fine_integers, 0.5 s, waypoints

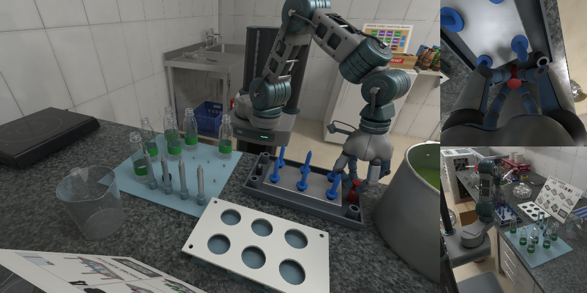R 417 404 78, 5 10 -99, -29 95 8, 23, tips 0 -20 156, 21 0 157, 0 21 157, -20 0 156. Base. Camera 978 228 484, -77 -32 -55, -39 92 1
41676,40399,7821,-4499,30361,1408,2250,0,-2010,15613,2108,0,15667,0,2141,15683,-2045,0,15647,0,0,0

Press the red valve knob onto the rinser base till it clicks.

41717,40368,6519,-4506,30360,1410,801,0,-1,14506,-1192,0,13367,100,-1259,13283,1101,0,13502,-2,1,6
